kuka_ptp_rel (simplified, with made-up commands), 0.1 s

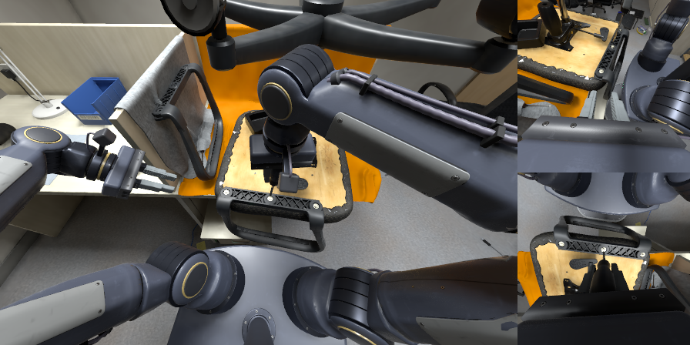R joints -69 10 -12 95 -13 88 -135, 269 8 244, 10 4 -99, -22 98 1, 27. L joints -10 -26 -38 115 15 87 78, 243 276 190, 20 -74 -65, -97 -26 0, 26. Torso joints 318. Base. Head 9 54. Camera 42 12 572, 57 9 -81, 15 -99 0

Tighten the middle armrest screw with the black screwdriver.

R: GRIP(0.0)
